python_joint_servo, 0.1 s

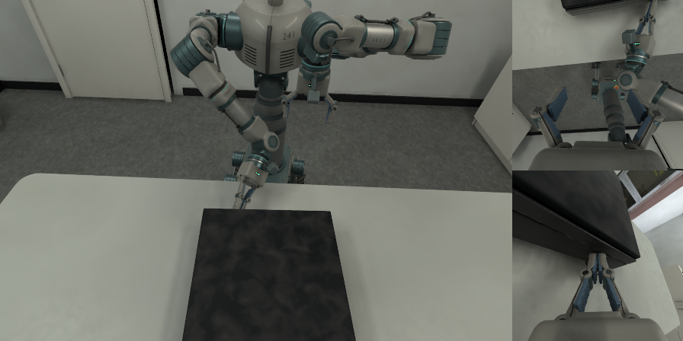R joints 113 -7 -137 93 -142 78 -91, 635 3 51, 91 -19 -38, 14 -71 69, 1. L joints 126 37 -95 99 113 -98 63, 486 153 274, 0 0 -100, 0 -100 0, 96. Torso joints 231. Base. Camera 1169 134 750, -70 -11 -71, -18 98 2
right.servo_j([1.969, -0.115, -2.396, 1.620, -2.483, 1.370, -1.584])
right.gripper.move(0.001)
left.servo_j([2.208, 0.651, -1.660, 1.733, 1.979, -1.709, 1.094])
left.gripper.move(0.096)
torso.move(0.231)
base.move(0.000, 0.000, 0.000)

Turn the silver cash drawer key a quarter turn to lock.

right.servo_j([1.927, -0.139, -2.383, 1.576, -2.490, 1.449, -1.734])
right.gripper.move(0.000)
left.servo_j([2.209, 0.651, -1.660, 1.733, 1.980, -1.710, 1.094])
